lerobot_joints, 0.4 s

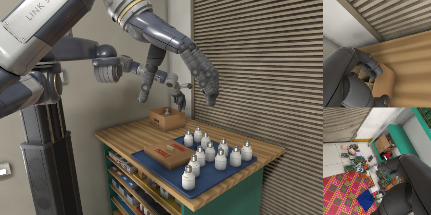R joints 67 94 -48 93 80 -98 23, 482 -343 436, 0 0 -100, 100 0 0, 96, tips 15 -12 123, 21 106 124, 4 106 125, -13 107 122, -28 104 102. L joints 94 93 -110 92 49 -67 94, 365 618 153, 1 5 -100, -18 -98 -5, 37, tips 15 -21 124, 24 -73 125, 6 -73 125, -10 -40 65, -21 -39 59. Torso joints 666. Base. Camera 540 -701 510, -22 94 -25, 98 21 -4
{"right_j1.pos": 67.1, "right_j2.pos": 94.3, "right_j3.pos": -47.7, "right_j4.pos": 93.1, "right_j5.pos": 80.4, "right_j6.pos": -98.4, "right_j7.pos": 22.9, "right_grip.pos": 100, "right_thumb_x.pos": 14.9, "right_thumb_y.pos": -12.0, "right_thumb_z.pos": 123.1, "right_index_x.pos": 21.1, "right_index_y.pos": 105.6, "right_index_z.pos": 124.2, "right_middle_x.pos": 3.9, "right_middle_y.pos": 106.3, "right_middle_z.pos": 125.3, "right_ring_x.pos": -12.6, "right_ring_y.pos": 106.7, "right_ring_z.pos": 121.6, "right_little_x.pos": -28.1, "right_little_y.pos": 104.4, "right_little_z.pos": 102.2, "left_j1.pos": 93.7, "left_j2.pos": 92.7, "left_j3.pos": -109.8, "left_j4.pos": 92.2, "left_j5.pos": 49.1, "left_j6.pos": -66.6, "left_j7.pos": 94.0, "left_grip.pos": 39, "left_thumb_x.pos": 15.1, "left_thumb_y.pos": -20.8, "left_thumb_z.pos": 124.3, "left_index_x.pos": 23.6, "left_index_y.pos": -73.1, "left_index_z.pos": 125.2, "left_middle_x.pos": 6.3, "left_middle_y.pos": -73.2, "left_middle_z.pos": 125.2, "left_ring_x.pos": -9.6, "left_ring_y.pos": -39.8, "left_ring_z.pos": 65.4, "left_little_x.pos": -21.0, "left_little_y.pos": -39.0, "left_little_z.pos": 59.3, "t1.pos": 666.2, "forward.pos": 0.0, "left.pos": 0.0, "turn_left.pos": 0.0}

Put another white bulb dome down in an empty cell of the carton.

{"right_j1.pos": 67.4, "right_j2.pos": 93.4, "right_j3.pos": -48.2, "right_j4.pos": 94.0, "right_j5.pos": 80.0, "right_j6.pos": -98.0, "right_j7.pos": 23.0, "right_grip.pos": 100, "right_thumb_x.pos": 14.9, "right_thumb_y.pos": -12.0, "right_thumb_z.pos": 123.1, "right_index_x.pos": 21.1, "right_index_y.pos": 105.6, "right_index_z.pos": 124.2, "right_middle_x.pos": 3.9, "right_middle_y.pos": 106.3, "right_middle_z.pos": 125.3, "right_ring_x.pos": -12.6, "right_ring_y.pos": 106.7, "right_ring_z.pos": 121.6, "right_little_x.pos": -28.1, "right_little_y.pos": 104.3, "right_little_z.pos": 102.2, "left_j1.pos": 85.8, "left_j2.pos": 91.3, "left_j3.pos": -109.2, "left_j4.pos": 95.8, "left_j5.pos": 48.0, "left_j6.pos": -70.9, "left_j7.pos": 97.8, "left_grip.pos": 39, "left_thumb_x.pos": 15.0, "left_thumb_y.pos": -20.9, "left_thumb_z.pos": 124.4, "left_index_x.pos": 23.6, "left_index_y.pos": -73.5, "left_index_z.pos": 125.2, "left_middle_x.pos": 6.3, "left_middle_y.pos": -73.1, "left_middle_z.pos": 125.3, "left_ring_x.pos": -9.7, "left_ring_y.pos": -39.8, "left_ring_z.pos": 65.5, "left_little_x.pos": -20.6, "left_little_y.pos": -39.1, "left_little_z.pos": 59.5, "t1.pos": 672.7, "forward.pos": 0.1, "left.pos": 0.0, "turn_left.pos": 0.0}
